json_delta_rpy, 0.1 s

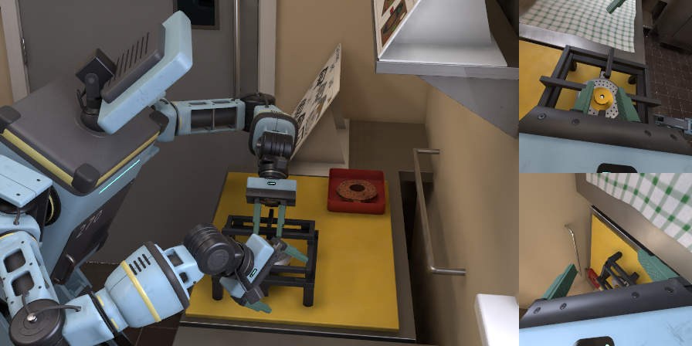R 608 -147 168, 44 64 -63, -41 -48 -77, 110. L 491 74 127, 21 -76 -62, -96 -27 1, 40. Base. Camera 1033 -1342 1057, -33 83 -46, 93 37 1

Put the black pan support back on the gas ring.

{"left": {"position": {"x": -0.5, "y": 0.4, "z": -3.8}, "grip": 0.63}}
